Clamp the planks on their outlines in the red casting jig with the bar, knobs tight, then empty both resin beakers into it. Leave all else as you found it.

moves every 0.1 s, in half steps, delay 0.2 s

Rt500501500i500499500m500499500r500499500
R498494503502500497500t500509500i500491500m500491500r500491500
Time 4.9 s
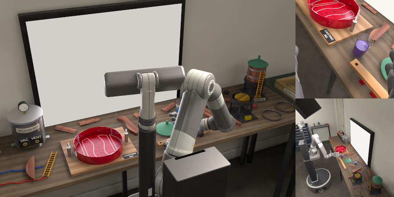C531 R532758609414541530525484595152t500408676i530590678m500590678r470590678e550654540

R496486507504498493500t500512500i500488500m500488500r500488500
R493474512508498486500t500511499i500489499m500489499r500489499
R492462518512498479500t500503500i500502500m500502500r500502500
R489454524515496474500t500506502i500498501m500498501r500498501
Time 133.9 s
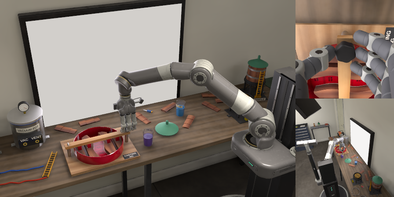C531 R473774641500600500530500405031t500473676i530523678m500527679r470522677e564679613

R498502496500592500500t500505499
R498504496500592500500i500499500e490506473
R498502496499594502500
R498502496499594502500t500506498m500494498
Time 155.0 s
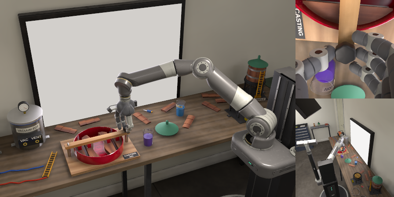C531 R473775641500600500476500597031t500473675i530520676m500528679r470520676e569685638

R499498502500600500500m500490497
R499500502500602500500
R499500502500602500500e499494490
R501498503500602500500
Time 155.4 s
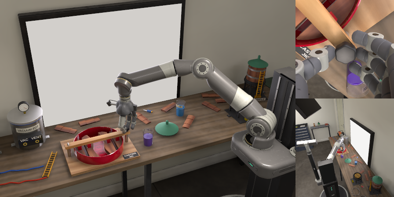C531 R473776641500600500550500587031t500473675i530520676m500528679r470519676e569684635

R501498503500604500500t500509498r500501501
R502498501500604500500
R502500501500602500500e501494487
R502500501500586500500t500505499m500494499
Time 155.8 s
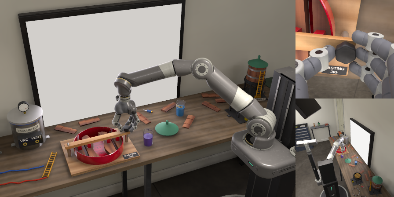C531 R473776641500600500596500526032t500473676i530520676m500528678r470520677e568682631

R502500501500546500500t500501500m500499500
Rt500499499i500501500m500501500r500501499
Rt500498499i500503500m500503499r500502499
R502500501500500500500t500497499i500505500m500504499r500504499
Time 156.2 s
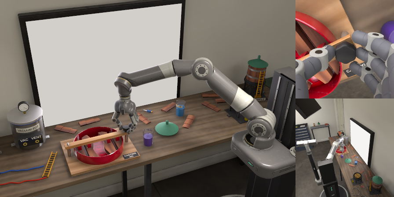C531 R473776641500600500599500487034t500472676i530520676m500529679r470520677e568682630

Rt500495500i500508501m500505500r500508501
Rt500494500i500508501m500502500r500509501
Rt500497500i500507501
R499500497i500505501r500505501
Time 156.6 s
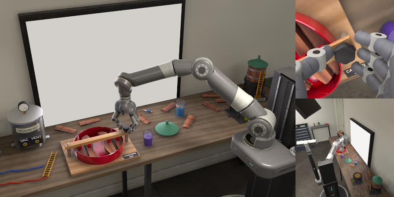C531 R473776641500600500599500486043t500466675i530528677m500533678r470528677e568681630

hold
R502500497500484500500
R501500498500444500500
R500498500502410501500e503506518
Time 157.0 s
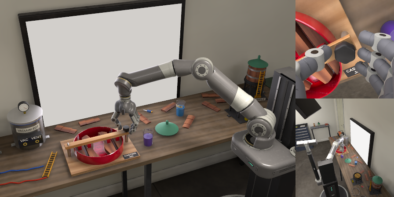C531 R473776641500600500600500491043t500466675i530531678m500533678r470531678e568681630

R500500500500400500500
R500500500500400500500
R500500500500398500500
R501500498500398500500i500501500e504508521
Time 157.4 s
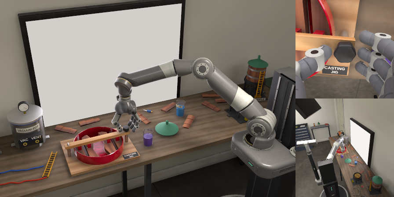C531 R473776641500600500581500559043t500466675i530531678m500533678r470532678e569683633

R500500500500398500500
R501500503500398500500
R501500498500398500500
R501500498500400500500e502510517
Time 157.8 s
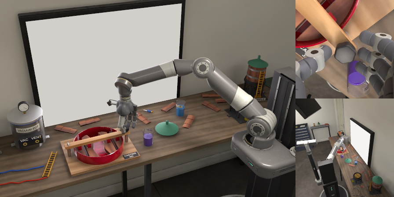C531 R473775641500600500506500600043t500466675i530532678m500533678r470532678e569684637

R500500500500402500500
R500500500500404500500
R501500498500404500500
R500500500500402500500e501510514
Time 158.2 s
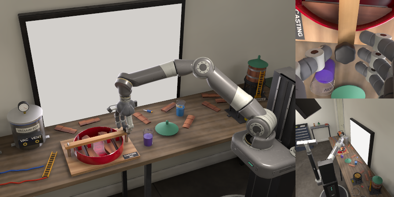C531 R473776641500600500443500582043t500466675i530532678m500533678r470532678e570686640

R500500500500402500500
R501500503501404498500
R500498500501404498500e498510511
R499500497500404500500
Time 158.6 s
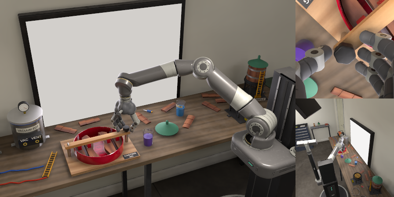C531 R473776641500600500403500522043t500466675i530532678m500533678r470532678e570687642

R500502500500404500500
R500500500500402500500t500502500i500498500m500497500r500498500
R500498500500402500500t500504500i500496500m500495500r500496500e500512512
R502500501500406500500m500495500
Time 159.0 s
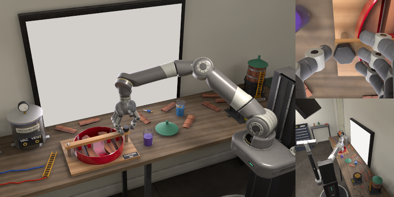C531 R473776641500600500413500450043t500466675i530532678m500532678r470531678e570689644

R500500500500434500500t500504500i500496500m500495500r500496500
R500500500500472500500t500504500i500496500m500495500r500496500
R500500500t500499500i500496500r500496500
Rt500503499i500499500m500499499r500499500
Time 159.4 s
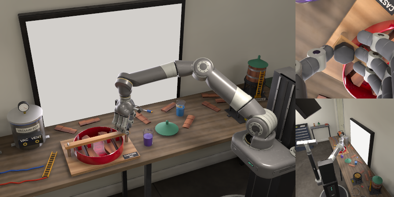C531 R473775641500600500447500415034t500469676i530527678m500527678r470527678e571690646

R500500500500530500500t500507498i500499499m500496498r500499499
R500500500500570500500t500512497i500497499m500495498r500497499
R500500500500592500500e497496494
R498500499500596500500i500497499m500493498r500497499
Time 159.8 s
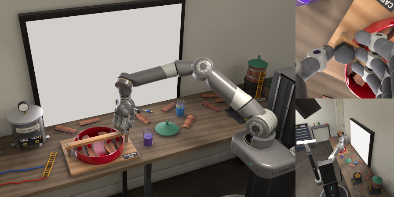C531 R473776641500600500427500431032t500471675i530525677m500527678r470524677e571689645

R498500499500598500500t500509497i500497499m500491498r500497499
R499498497500598500500i500498500r500498500e498494492
R498500499500596500500
R500500500500596500500
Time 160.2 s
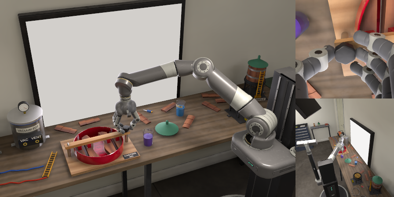C531 R473776641500600500400500499031t500473675i530521676m500527678r470521676e570688643

R500498500500598500500t500510498i500499500r500499500
R498500499500598500500m500490498e498494492
R500500500500596500500
R500500500500596500500
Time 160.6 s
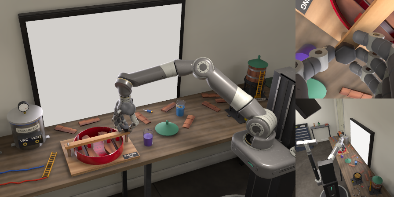C531 R473776641500600500432500573031t500473675i530521677m500528678r470520677e570687641

R500500500500598500500
R500500500500600500500t500507498m500490498e499496490
R502500501500600500500t500506498m500491498
R502500501500602500500t500505498i500501500r500501500
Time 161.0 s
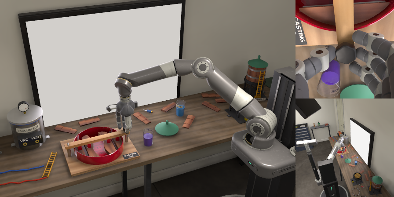C531 R473776641500600500490500600031t500474675i530520677m500528679r470520677e569685638

R502500501500602500500
R502500501500602500500t500505499m500490498e499494490
R503500499500602500500
R503500499500602500500t500508498i500499500r500499500
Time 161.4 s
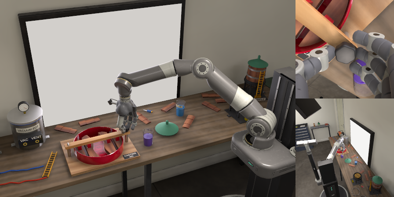C531 R473776641500600500563500578031t500473676i530521677m500527679r470521677e569683635

R501500498500602500500
R501502498500602500500e498496487
R501502498500592500500t500506498m500494498
R502500497499554502500t500501500i500501500m500498500r500501500
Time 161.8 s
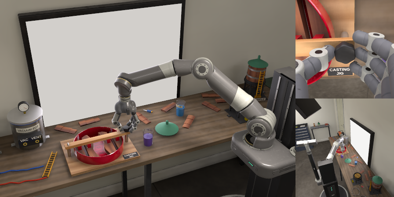C531 R473776641500600500599500511031t500472676i530521677m500527679r470520677e568682631

R502500497500518500500t500499500i500502500m500501500r500502500
Rt500497500i500503500m500502500r500503500
Rt500497500i500504500m500504500r500504500
Rt500496499i500506500m500505499r500506500
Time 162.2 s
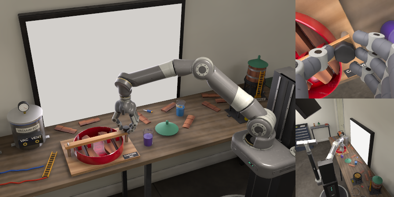C531 R473776641500600500599500486034t500470676i530522677m500528679r470521677e568681630

R500500500t500495500i500507501r500508501
Rt500497499i500507501r500507501
R500500500500490500500t500498500m500501500r500505501
R500500500500452500500r500503501
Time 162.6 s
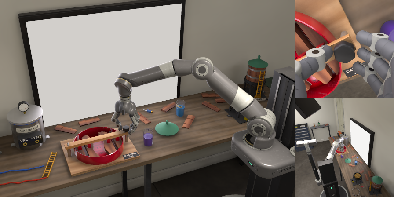C531 R473776641500600500599500487043t500466676i530530677m500533678r470530677e568681630

R500500500500414500500
R500500500500400500500m500499500e504508521
R500500500500398500500
R502500501500398500500e505510524
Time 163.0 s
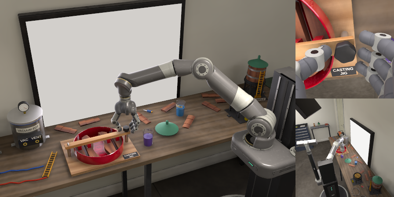C531 R473776641500600500588500548044t500465676i530531677m500532678r470532678e568682632

R500500500500400500500
R500500500498404499500e504512521
R500500500498402499500
R500500500500402500500
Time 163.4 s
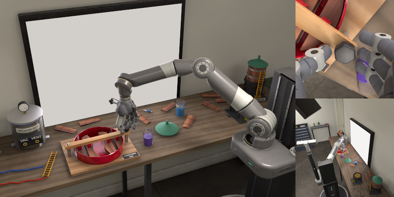C531 R473776641500600500539500592043t500465676i530531678m500532678r470532678e569685637

R500498500500402500500
R501498498500402500500e503510518
R499500502500402500500
R501502503500404500500
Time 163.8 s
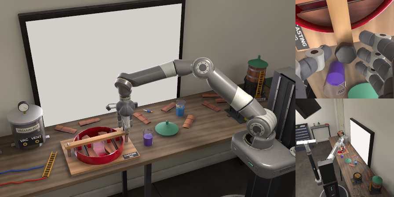C531 R473776641500600500465500594043t500465676i530531678m500532678r470532678e570686640

R501500498500402500500
R501498498500402500500e502508513
R500500500500402500500
R500502500500402500500
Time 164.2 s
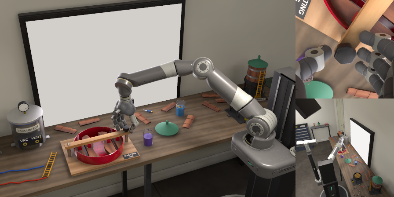C531 R473776641500600500407500536043t500465676i530531678m500532678r470532678e570688643

R500500500500402500500
R500500500500402500500e500510512
R500500500500404500500
R500500500500404500500
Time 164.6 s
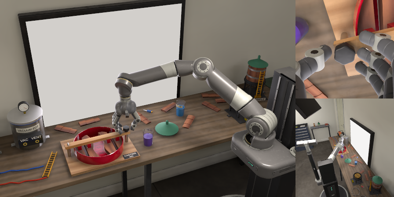C531 R473776641500600500404500472043t500465676i530531678m500532678r470532678e570689645

R501498498500402500500e499510509
R500500500501402498500
R499502502501402498500
R500500500500402500500e499508509
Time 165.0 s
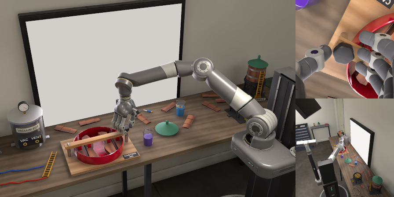C531 R473776641500600500448500414043t500465676i530531678m500532678r470532678e570691646

R500498500499402502500t500503500i500498501m500497500r500497500
R502500501500402500500t500505500i500496501m500495500r500495500e503514515
R501500498502404501500r500495500
R500500500500432500500t500505500i500495500m500495500r500495500
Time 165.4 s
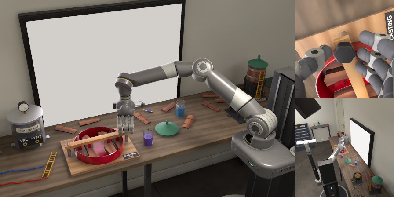C531 R473776641500600500521500402039t500467676i530530678m500530678r470530678e571693649

R500498500500470500500t500501500i500499500m500500499r500499500
Rt500504499i500498499m500499499r500499499
R498500499500502500500t500508498i500497499m500497499r500497499
R499500497500534500500t500511496i500495498m500495499r500496498e497486485
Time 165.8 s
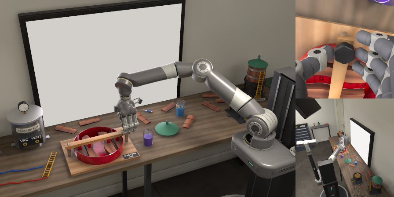C531 R473776641500600500550500414034t500470676i530526678m500528677r470526678e571694649

R499500497500574500500t500510497e496462459
R502498497500596500500t500510497i500496499m500492499r500496499e496458451
R502498497500602500500
R502498497500600500500
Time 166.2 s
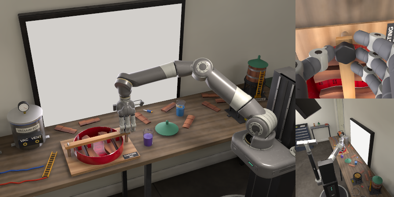C531 R473776641500600500497500400031t500472675i530521676m500527678r470522676e570688643

R502498497500600500500t500510497i500498500
R500500496500600500500m500492498r500499500
R500500496500598500500m500491498
R499498497500600500500
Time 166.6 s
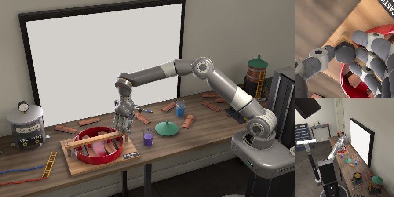C531 R473776641500600500436500423031t500473675i530520676m500527678r470520676e569685639

R499498497500600500500r500499500e499494490
R499500497500600500500
R499500497500600500500
R499498497500598500500
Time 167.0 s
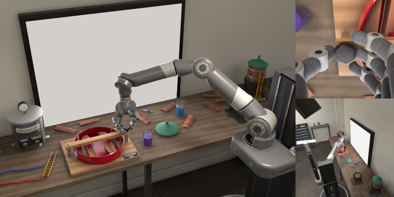C531 R473776641500600500400500497031t500473675i530519676m500527678r470519676e569684636

R499498497500598500500
R499500497500600500500e498494487
R499500497500602500500
R498500499500602500500
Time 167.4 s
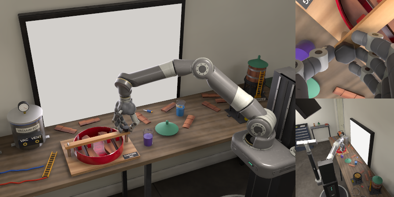C531 R473776641500600500419500559031t500473675i530519676m500527678r470519676e568682632

R498500499500604500500
R498498499500604500500t500509498
R500498500500602500500t500508498e499496486
R500500500500604500500m500490497
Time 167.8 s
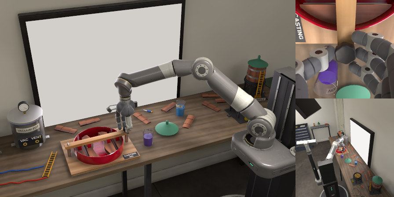C531 R473776641500600500494500600031t500473675i530519676m500528679r470519676e567681627

R500500500499604502500
R500500500500604500500t500507499m500491498r500501501
R500500500500602500500t500506499i500501501
R500500500500602500500e496498484
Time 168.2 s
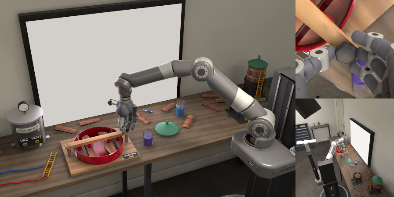C531 R473776641500600500560500580031t500473676i530519676m500528678r470519676e566680623

R502500501500604500500t500505499m500492498
R502500501500594500500t500503499m500495499r500501500
R501500498500556500500t500501500m500499500r500501500
Rt500499500m500501500
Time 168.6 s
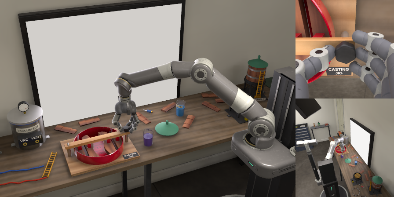C531 R473776641500600500599500517031t500472676i530520677m500527679r470520677e565679619

Rt500498500i500502500m500503500r500502500
Rt500497500i500504500m500504500r500504500
R502500501500500500500t500496500i500506500m500505500r500506500
Rt500492499i500511500m500506499r500511500
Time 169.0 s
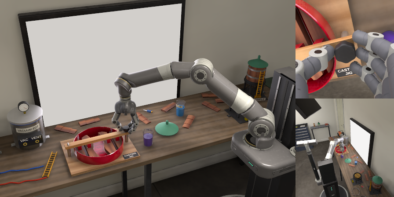C531 R473776641500600500600500509036t500470676i530522677m500530679r470522677e565679618

Rt500494500i500510501m500503500r500509501
Rm500501500r500507501
Rt500499500
R500500500500490500500i500502500
